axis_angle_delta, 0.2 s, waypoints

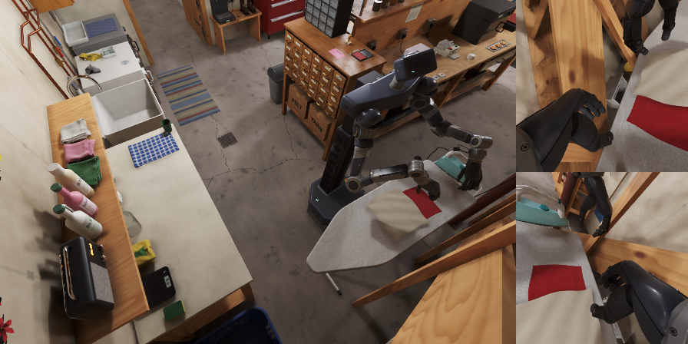R 473 -76 241, 7 5 -100, 75 66 9, 40, tips 15 19 124, 21 74 125, 4 75 125, -12 75 122, -28 77 110. L 541 132 235, 7 -6 -100, -70 71 -9, 39, tips 15 -20 124, 21 -74 125, 4 -74 125, -13 -75 121, -28 -77 109. Base. Camera 575 -1147 1467, -48 28 -83, 54 84 -4

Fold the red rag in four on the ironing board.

right position: -2.1 4.1 -3.6; rotation: -0.06 0.09 0.99 13.7; gripper: 4.0; thumb: 0.0 0.0 0.0; index: -0.1 0.0 0.0; middle: 0.0 0.0 0.0; ring: 0.0 0.0 0.0; little: 0.0 0.0 0.0
left position: 0.6 -1.3 -3.6; rotation: 0.06 0.05 -1.00 15.6; gripper: 3.9; thumb: 0.0 -0.1 0.0; index: 0.0 0.0 0.0; middle: 0.0 0.0 0.0; ring: 0.0 0.0 0.0; little: 0.0 0.0 0.0
base: 0.0 -0.1 0.0
